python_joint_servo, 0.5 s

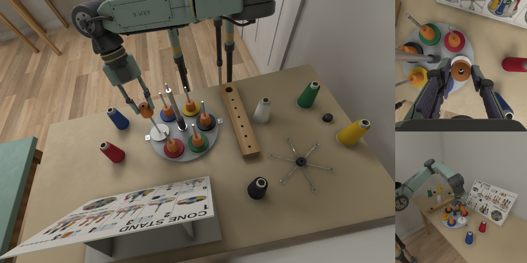R joints -17 115 79 120 82 98 61, 574 -268 193, 36 10 -93, 26 -97 0, 35. Torso joints 600. Base. Camera 973 -106 646, -50 -2 -87, 18 97 -13
arm.servo_j([-0.302, 2.000, 1.370, 2.096, 1.434, 1.710, 1.067])
arm.gripper.move(0.035)
torso.move(0.600)
base.move(0.000, 0.000, 0.000)

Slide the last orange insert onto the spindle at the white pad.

arm.servo_j([-0.300, 1.988, 1.393, 2.111, 1.454, 1.694, 1.054])
arm.gripper.move(0.031)
